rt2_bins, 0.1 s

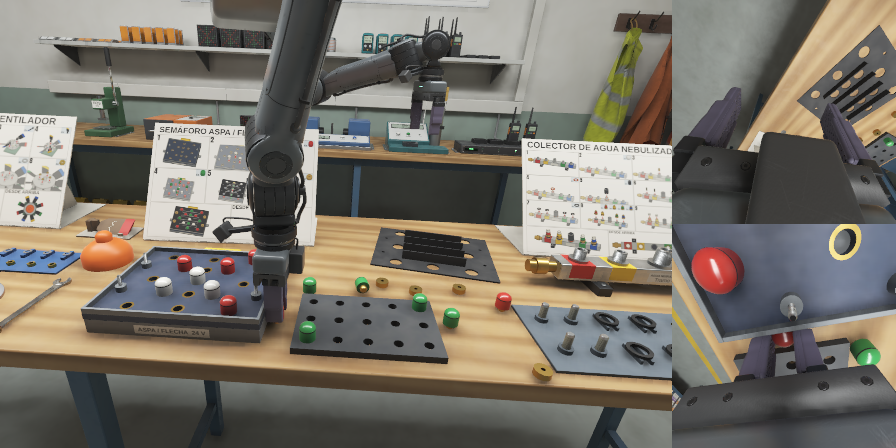R -28 -460 28, 0 0 -100, 35 94 0, 24. L 461 -51 271, 0 0 -100, 0 -100 0, 94. Base. Camera -104 -979 399, 30 88 -38, 95 -30 4

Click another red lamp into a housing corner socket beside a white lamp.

0 128 127 138 128 128 128 252 128 128 128 128 128 128 0 128 128 128
